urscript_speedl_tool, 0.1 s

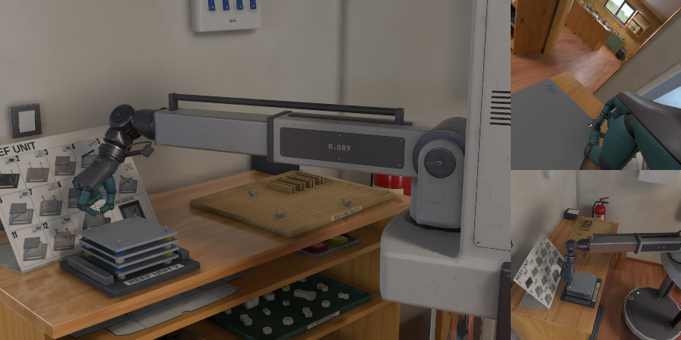R -364 505 1514, -1 100 0, -65 -1 -76, 0, tips 18 35 104, 19 60 104, 7 32 73, -8 28 67, -17 31 59. Base. Camera 627, 0 25 97, 100 1 0

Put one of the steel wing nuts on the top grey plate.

speedl(in_tool([-0.008, 0.057, 0.075, -0.05, 0.02, -0.20]), a=5)
rq_move(255)
set_thumb([0.000, 0.000, 0.000])
set_index([0.000, 0.000, 0.000])
set_middle([0.000, 0.000, 0.000])
set_ring([0.000, 0.000, 0.000])
set_little([0.000, 0.000, 0.000])
set_base([0.000, 0.000, 0.00])
